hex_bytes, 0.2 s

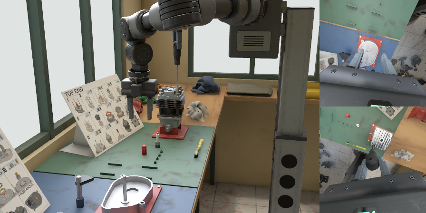R 74 204 1651, 2 100 0, -35 1 94, 32. L -69 373 1174, 0 100 1, 97 0 -23, 52. Base. Camera 1435, 0 28 96, 100 1 0

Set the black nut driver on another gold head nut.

8008008007FD8027C9FF0800800800800800800879800800800
